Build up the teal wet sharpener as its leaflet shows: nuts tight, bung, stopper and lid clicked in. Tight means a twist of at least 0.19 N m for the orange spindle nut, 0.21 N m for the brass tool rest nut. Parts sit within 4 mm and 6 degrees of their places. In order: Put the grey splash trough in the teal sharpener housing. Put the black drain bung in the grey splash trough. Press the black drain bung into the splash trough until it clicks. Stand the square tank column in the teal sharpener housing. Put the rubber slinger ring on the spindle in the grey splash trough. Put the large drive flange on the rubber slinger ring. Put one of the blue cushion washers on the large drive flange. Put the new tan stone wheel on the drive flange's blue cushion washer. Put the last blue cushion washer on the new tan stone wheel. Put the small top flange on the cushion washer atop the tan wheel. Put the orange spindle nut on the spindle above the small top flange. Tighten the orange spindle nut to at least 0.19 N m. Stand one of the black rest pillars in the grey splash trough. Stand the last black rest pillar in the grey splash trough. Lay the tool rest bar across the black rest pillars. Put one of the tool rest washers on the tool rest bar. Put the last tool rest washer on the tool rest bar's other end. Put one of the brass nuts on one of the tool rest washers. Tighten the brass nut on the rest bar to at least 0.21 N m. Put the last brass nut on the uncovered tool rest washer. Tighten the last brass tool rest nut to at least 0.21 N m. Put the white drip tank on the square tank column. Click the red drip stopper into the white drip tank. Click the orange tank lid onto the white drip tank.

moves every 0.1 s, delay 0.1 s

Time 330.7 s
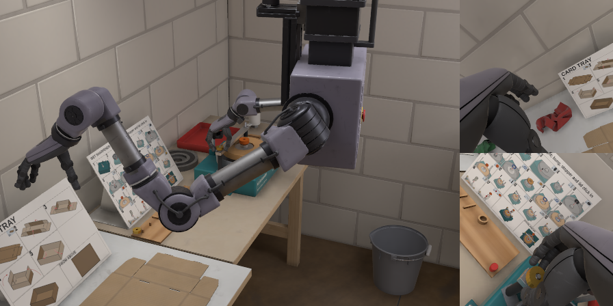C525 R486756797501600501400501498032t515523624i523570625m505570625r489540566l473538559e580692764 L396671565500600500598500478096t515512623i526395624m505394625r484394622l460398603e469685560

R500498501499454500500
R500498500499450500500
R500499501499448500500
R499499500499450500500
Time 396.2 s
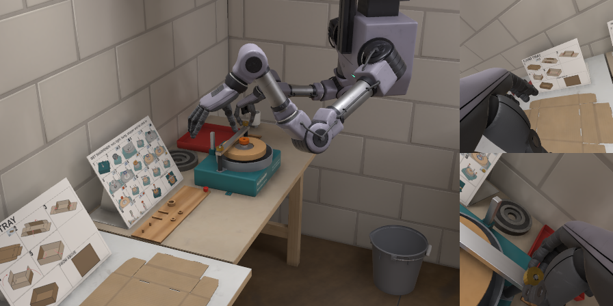C525 R511755858499600499421500561022t515527624i522563625m505564625r488543556l472540551e612724858 L487671642500600500599500513096t515512623i526395624m505394625r484394622l460398603e557686663

R499501499501557499500t503520494m500493497
R499501500501558499500
R499500500501558499500
R499500500501550498500m500492497
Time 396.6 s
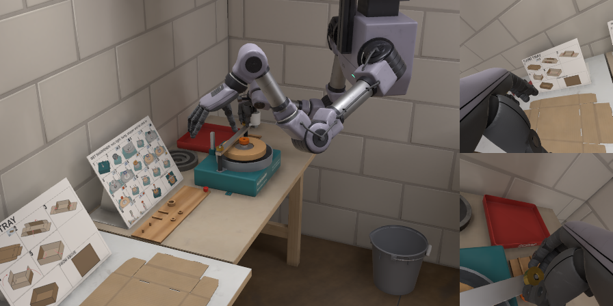C525 R511755859499600499483500599022t514527624i522563625m505564625r488543556l472540551e594731834 L487671642500600500599500513096t515512623i526395624m505394625r484394622l460398603e557686663

R499500499501529498500
R499500499500510499500
hold
hold
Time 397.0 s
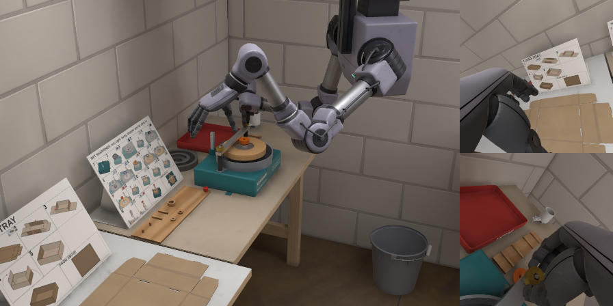C525 R511755859499600500509500600022t514527624i522564625m505565625r488543556l472540551e587730831 L487671643500600500599500513096t515512623i526395624m505394625r484394622l460398603e557686663

R499500499500496499500t503512497i500494498m500494498
R499500499500489499500t501503500i500499500m500499500
R499500499500472499500t500499500i500501500m500501500
R499501498499455499500
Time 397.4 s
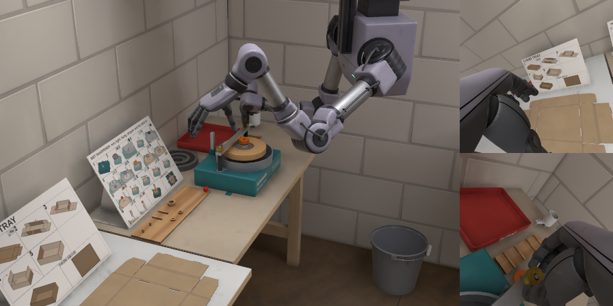C525 R510755859500600500489500599024t514526624i522564625m505566625r488543556l472540551e592731832 L487671642500600500599500513096t515512623i526395624m505394625r484394622l460398603e557685663

R501501498499446500500t500499500i500501500
R502500499500444500500i500501500m500501500
R501500499500443500500t499497500i500504500m500503500
R501500499500443500500t499496500
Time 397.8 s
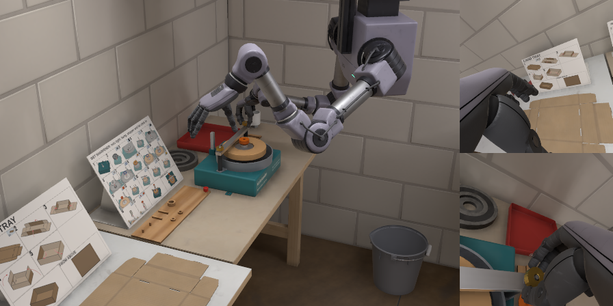C525 R511756858501600501421500561028t515524624i522566625m505568625r488543556l472540551e609727851 L487671642500600500599500513096t515512623i526395624m505394625r484394622l460398603e557685663

R502499499499445500500t499497499
R502500499499445500500t500499500i500503500r500499502l500499502
R501500500498444500500t501501500m500501500r500498506l500499504
R501500500498445500500r500497507l500499504
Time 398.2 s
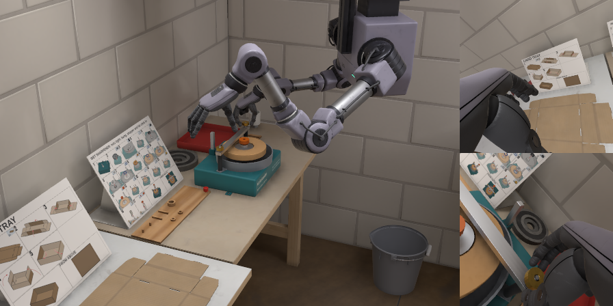C525 R511756857500600501401500484034t514521624i523570625m505570625r488542558l473539553e613702886 L487671643501600500599499513096t515512623i526395624m505394625r484394622l460398603e557685663

R501500501499449500500r500498507l500499505
R501500502499453500500r500499505l500499504
R500500502499455499500l500499504
R500499502500453499500
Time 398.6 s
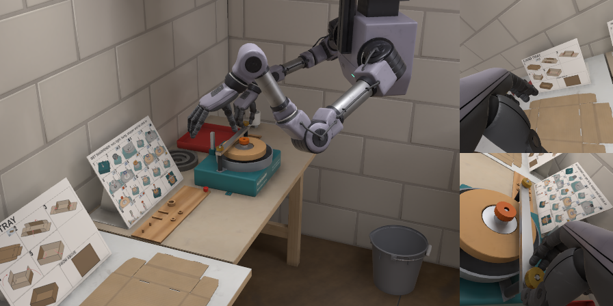C525 R512756858500600501442501419033t515522624i523571625m505571625r489540565l473538559e601685898 L487671643500600500599500513096t515512623i526395624m505394625r484394622l460398603e557685663

R500499500499450499500
R501499500499446499500
R500499499498450499500
R500499499499470499500
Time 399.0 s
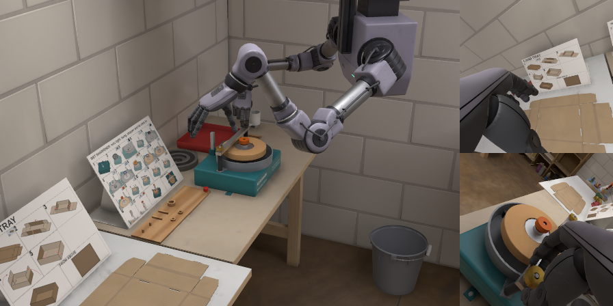C525 R512756858499600500502500400033t515522624i523571625m505571625r489540566l473538559e588700887 L487671642500600500599500513096t515512623i526395624m505394625r484394622l460398603e557686663

R501499500500490499500
R501500501500498499500
hold
hold
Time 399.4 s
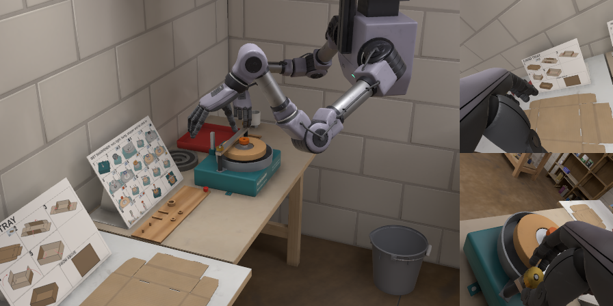C525 R512756858500600500511500401033t515522624i523571625m505571625r489540566l473538559e586702885 L487671642500600500599500513096t515512623i526395624m505394625r484394622l460398603e557686663

Rt500502500i500498500m500498500
Rt500505500i500495500m500495500
hold
Rt501500500i500495500m500495500
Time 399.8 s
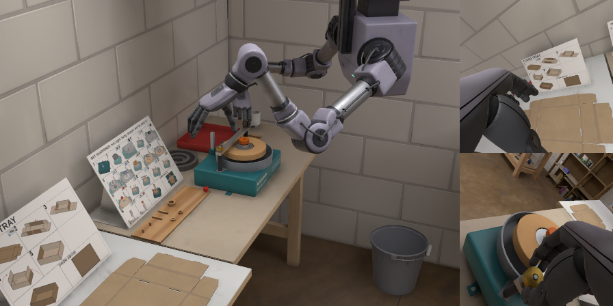C525 R512756858500600500511500401027t515525624i522567625m505567625r489540566l473538559e586702885 L487671643500600500599500513096t515512623i526395624m505394625r484394622l460398603e557686663

Rt501505499i500498499m500499499
Rt502517495i500494498m500494497r500501498l500500498
Rt502528490i499489496m500490495r500500497
Rt503532487i499486495m500487494l500500497
R500500499500507500500t503534486i499484495m500485494r500500497
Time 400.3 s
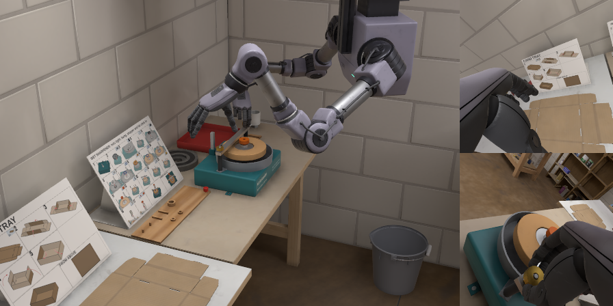C525 R512756859500600500511500401022t515528623i522564624m505565624r489540563l473538557e586702885 L487671643500600500599500513096t515512623i526395624m505394625r484394622l460398603e557686663

R500500498500528500500r500500497l500500498
R500500498501546500500m500485494l500500498
R500500499500551500500t504531488i499486495m500486495r500500497l500500498
R499500499500548501500t505526491i499488496m500489496l500500498
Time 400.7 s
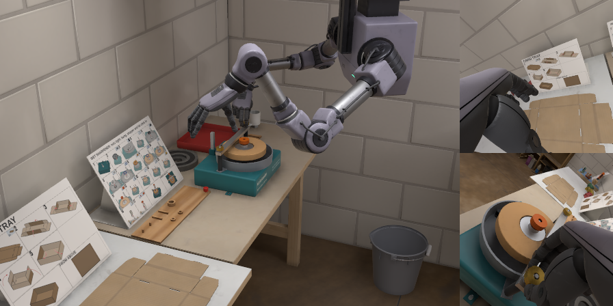C525 R512756858501600501458501409021t513528624i522564625m505565624r489540560l473538555e597690895 L487671643500600500599500513096t515512623i526395624m505394625r484394622l460398603e557685663

R499500499500547501500t505523493i499490497m500490497r500501497l500501498
R499500498500544501500t505520494i499491497m500491496l500501498
R499500498500545501500t504518495i499492498m500492497r500501498l500501498
R498500498500550501500i499493498r500501499
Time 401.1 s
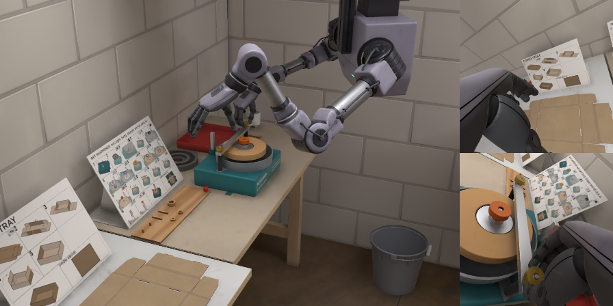C525 R511756858501600500410501456022t514527624i522564625m505565624r488541557l473539552e608690895 L487671643500600500599500513096t515512623i526395624m505394625r484394622l460398603e557686663

R498500499500555502500t503518495m500493497r500501499l500501499
R498500499501556501500r500502499
R498500499501558500500t504520494m500492497l500501499
R498500500501559500500t504521493i499492497
